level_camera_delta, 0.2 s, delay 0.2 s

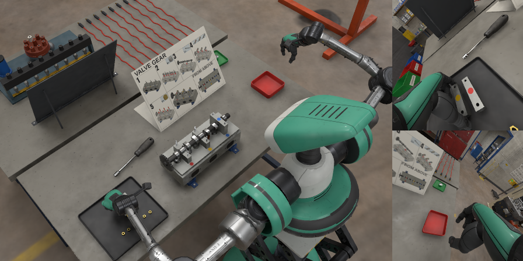R 364 1153 1266, 0 100 0, -43 1 90, 22, tips 15 21 124, 16 72 125, 6 44 74, -10 40 66, -21 39 60. L -312 1382 686, 1 100 1, 69 0 -72, 66, tips 15 10 124, 15 -100 125, 6 -43 72, -10 -41 62, -22 -39 56. Base. Camera 1404, -1 80 61, 100 2 0

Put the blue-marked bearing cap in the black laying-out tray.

R500500500t500500500i500500500m500500500r500500500l500500500 L505460505500500500501t500500500i500497499m500500502r500501504l501500503 B500500500
